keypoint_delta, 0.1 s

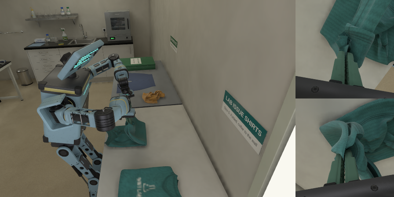R -154 828 1091, 14 98 14, -98 11 18, 4. L -174 818 1309, 17 98 -13, -92 11 -36, 3. Base. Camera 1042, -2 50 87, 100 3 0

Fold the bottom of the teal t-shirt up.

R476521496490503500499501497 L474523499497501501489503498
